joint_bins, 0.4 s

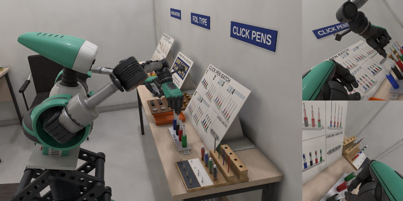R joints 137 0 -116 78 102 -106 139, 540 -20 935, 1 -5 -100, 27 -96 5, 0, tips 15 36 124, 16 53 126, 6 44 71, -10 40 63, -21 40 57. L joints 101 96 -93 130 152 -13 -63, 503 195 939, 44 -52 -74, -56 48 -67, 8, tips 15 -35 125, 21 -58 125, 4 -59 126, -12 -59 122, -28 -61 110. Torso joints 142. Base. Camera 301 -1034 1446, 11 91 -40, 98 -16 -8

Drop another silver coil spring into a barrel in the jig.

127 128 128 128 128 128 128 1 128 128 128 128 129 128 128 128 128 128 128 127 128 128 128 128 128 128 128 128 128 128 22 128 128 128 128 128 128 128 128 128 128 128 128 128 128 128 128 128 128 128
